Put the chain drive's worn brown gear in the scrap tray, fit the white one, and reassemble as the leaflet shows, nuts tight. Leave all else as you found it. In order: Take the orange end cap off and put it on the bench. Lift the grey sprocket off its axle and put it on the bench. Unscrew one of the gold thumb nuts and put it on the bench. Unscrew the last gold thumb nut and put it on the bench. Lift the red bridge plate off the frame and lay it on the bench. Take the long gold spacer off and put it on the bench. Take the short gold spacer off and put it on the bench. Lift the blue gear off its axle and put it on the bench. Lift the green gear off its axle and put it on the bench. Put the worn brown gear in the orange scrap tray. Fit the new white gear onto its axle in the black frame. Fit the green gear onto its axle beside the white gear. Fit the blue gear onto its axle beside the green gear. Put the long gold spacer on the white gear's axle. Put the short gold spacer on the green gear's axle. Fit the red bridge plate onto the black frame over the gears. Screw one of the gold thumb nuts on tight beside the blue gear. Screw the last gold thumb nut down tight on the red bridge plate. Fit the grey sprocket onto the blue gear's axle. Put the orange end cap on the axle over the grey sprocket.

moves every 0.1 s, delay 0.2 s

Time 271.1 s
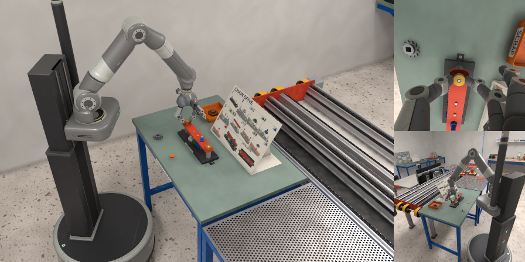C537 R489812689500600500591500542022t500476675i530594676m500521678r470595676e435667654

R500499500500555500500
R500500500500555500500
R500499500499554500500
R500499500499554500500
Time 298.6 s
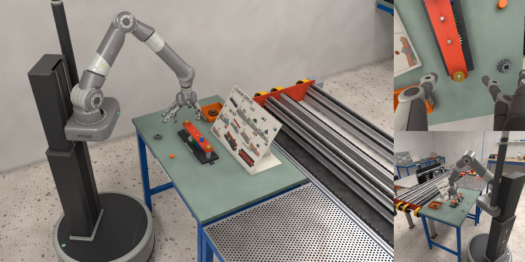C537 R488809689500600500401500483122t500428682i530625657m500573683r470625657e417671686

hold
Rt500495498
R500498500t500499499
R500495500
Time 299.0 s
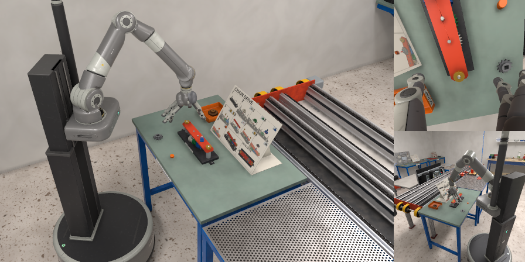C537 R488809689500600500401500483152t500407676i530625657m500590678r470625657e417671686

R498491499
R495489498
R491490497499499500500t500509500m500491500
R486491497499497500500t500513500m500488500
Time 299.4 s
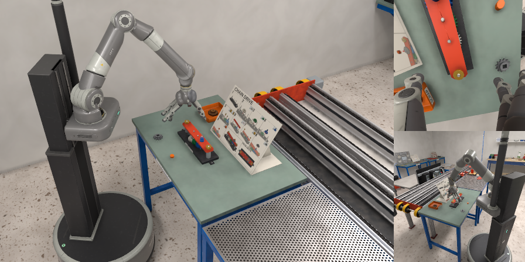C537 R488806689500600501401500483152t500407676i530625657m500590678r470625657e416670686

R482494497500496500500t500512500m500489500
R480498495500495500500t500509499m500489499
R480501495500495500500t500508500m500489500
R480502495500495500500t500507500m500489500
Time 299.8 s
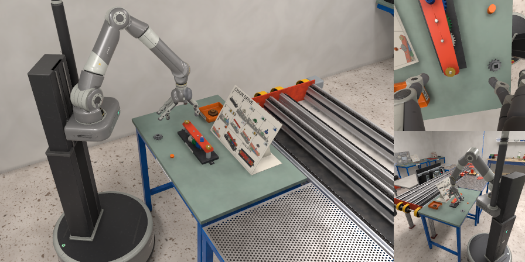C537 R481803687500600500402500478135t500420676i530625657m500577678r470625657e411666683

R480503495500495500500t500507500m500488500
R480504495500495501500t500507500m500488500
R480505496500495501500t500507500m500488500
R480506496500495500500t500508500m500488500
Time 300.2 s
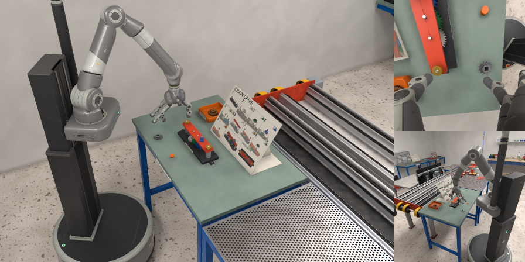C537 R472804685501600500404501471112t500428676i530625657m500563678r470625657e407662680

R480507496500495500500t500509500m500488499
R481507496500495500500t500509499m500488493
R482508495499495500500t500509500m500488488
R482509496499494500500t500510500m500487484
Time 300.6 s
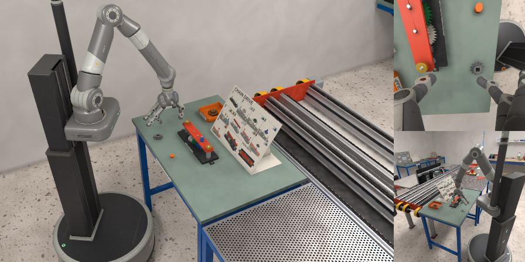C537 R464807684500600501407501463089t500437676i530625657m500548677r470625657e404659677

R483511496500494501500t500510500m500489488
R484512496500495501500t500510499m500490494
R485514496500497500500t500511491m500498498
R486515497t500512487m500496500
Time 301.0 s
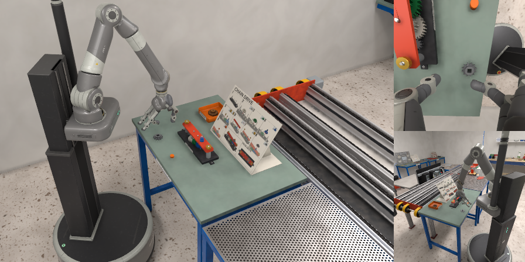C537 R456811682500600500411500455062t500447676i530625657m500532661r470625657e403659676

R487516497t500512484
R490517497t500511488
R492518498t500509494
R494518499
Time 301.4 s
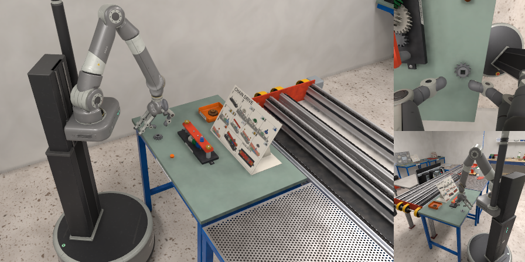C537 R450818680500600500411500454042t500463662i530625657m500528660r470625657e406660677

R496516499t500496505i500498501m500496498r500499501
R498513499t500494503i500501500m500500499r500500499
R499510500t500503499
R500507500t500505497m500502501
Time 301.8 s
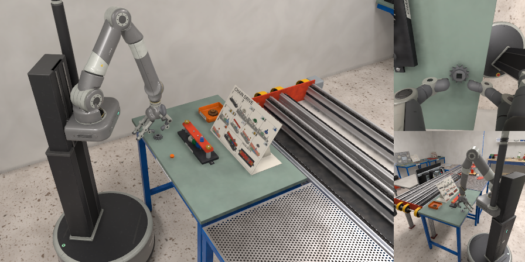C537 R448826680500600500411500454035t500467660i530623658m500525659r470624657e412664679

R500504500r500503497
Rr500503497
R500500500r500503497
Rt500501500
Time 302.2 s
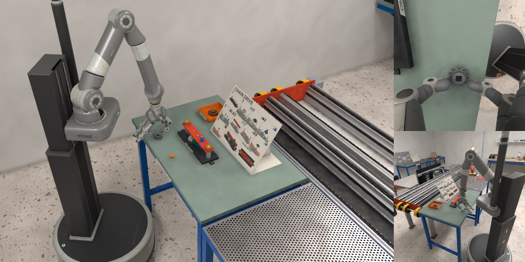C537 R448829680500600500411500454034t500470658i530625657m500527660r470620661e416666679

Rr500503497
R500502500r500503497
R500506500r500503497
R500509500r500503497
R500510500r500505496
R500507500
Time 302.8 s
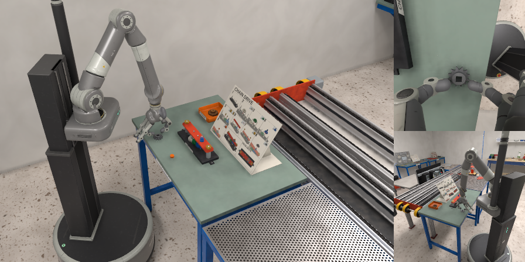C537 R447830680500600500411500454033t500471658i530625656m500527660r470617664e418667679

Rr500505496
R500500500r500505496
Rt500504500m500496500r500504496
Rt500505500m500495500
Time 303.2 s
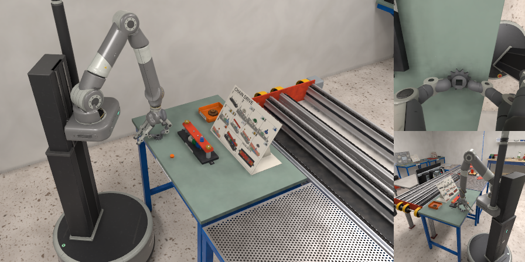C537 R448833680500600500411500454033t500471658i530625656m500527660r470621661e421669679

Rm500495500
Rt500504500m500495500
Rt500498500m500495500
Rt500499499i500499501m500497499
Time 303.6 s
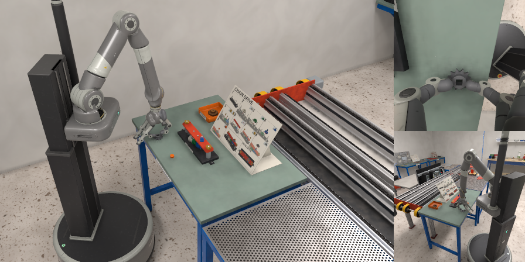C537 R448833680500600500411500454024t500475658i530625656m500522660r470620661e421669679

Rt500501498i500495504m500496497r500501499
Rt500503498i500494505m500497498r500499500
R500499500t500505498i500493506m500495498r500498502
R502495499i500493505m500494498r500498502e499496495
R507490496t500506498i500492506m500493497r500498501e496494494
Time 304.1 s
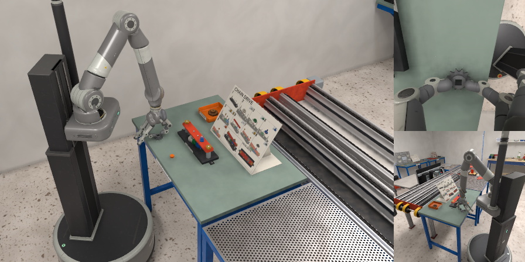C537 R448833680500600500411500454024t500473658i530620660m500521660r470617664e421669679

R519485490i500492506m500491496r500497502e495493495
R531481485t500506498i500492505m500490496r500496503e497494494
R539479481t500507497i500492505m500489495r500492505e500496492
R542479479i500492505
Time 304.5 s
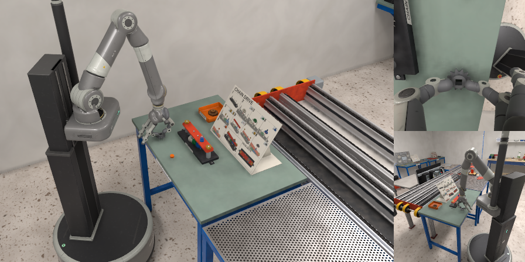C537 R453828677500600500411500454024t500474658i530611667m500521660r470613666e419666677

R543478478i500492505
R544478478500500500500i500492504r500494503
R544479479i500493503r500493504
R543479479
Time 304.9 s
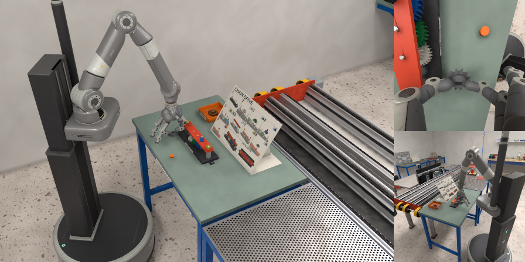C537 R472818668500600500411500453024t500474658i530602673m500521660r470606671e420665673

R543478478i500497501r500494503
R543478478
R544481478
R542485479i500499501r500498501
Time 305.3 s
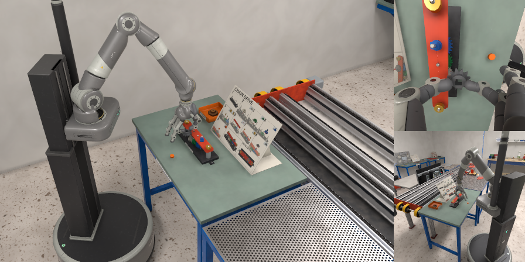C537 R491809658500600500412500453024t500474658i530596675m500521660r470598675e425666669

R533495484
R521504490
R510505496
R503502499
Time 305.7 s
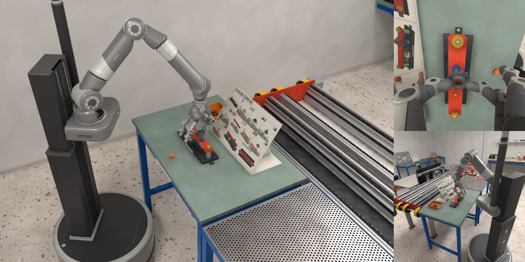C537 R507805650499600500411499453024t500474658i530595676m500521660r470596676e433670666

hold
hold
R501503500501500503500
R502507499502500506500
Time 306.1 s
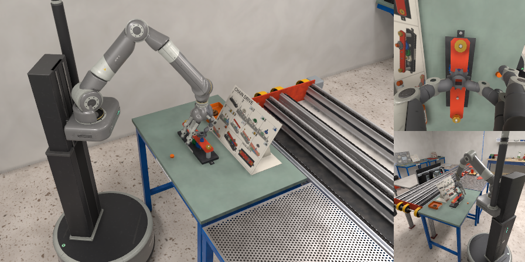C537 R509806650500600500412500453024t500474658i530594676m500521660r470595676e436672666

R502508499501500505500
R501506500
R499504500
R499502500
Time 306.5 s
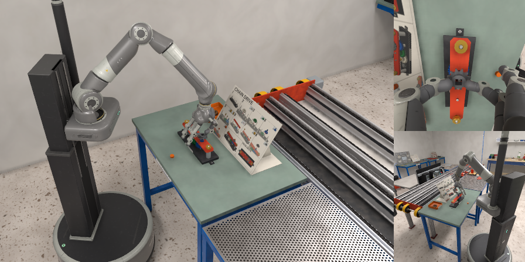C537 R509809650493600502412495453024t500474658i530594676m500521660r470595676e440676665

R499501500
R498500500
R497501501500500498500
R497501501499500497500
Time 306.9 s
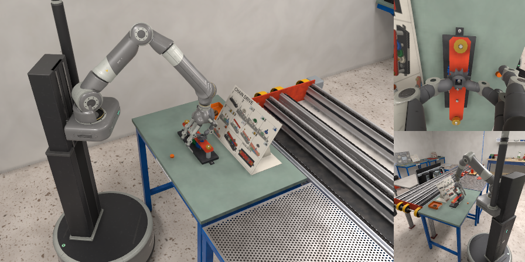C537 R509810650494600502412495453024t500474658i530594676m500521660r470595676e440676665

R498500500499500496500
R499500500499500496500
R500501500499500497500
R501501500
